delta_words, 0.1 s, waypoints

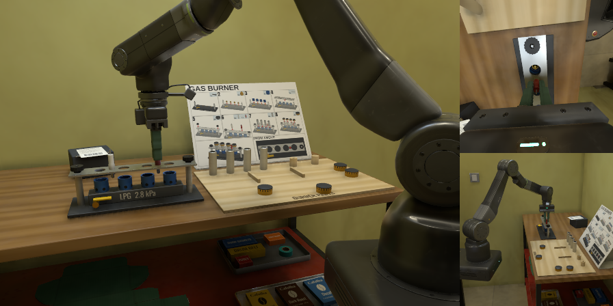R -181 207 830, 0 100 0, 30 0 -95, 12. Base. Camera 325, 0 24 97, 100 1 0

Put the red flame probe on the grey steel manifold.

R down 1 tipaway 0 open 11 B500500500
